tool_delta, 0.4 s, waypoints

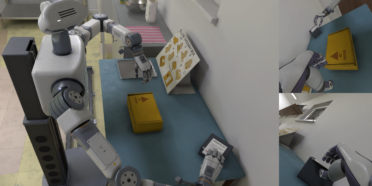R 395 882 580, 40 47 78, 22 -88 42, 26, tips 15 26 124, 21 67 125, 4 68 125, -12 68 122, -28 70 109. L 71 805 1024, -2 100 2, -66 -3 75, 50, tips 15 -14 124, 21 -79 125, 4 -79 126, -12 -79 121, -28 -81 109. Base. Camera 1761, 5 67 74, 100 -8 0

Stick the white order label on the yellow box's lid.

R500500500500500500491t500504500i500493500m500496500r500495500l500494500 L500500500500500500499t500499500i500500500m500500500r500500500l500500500 B500500500
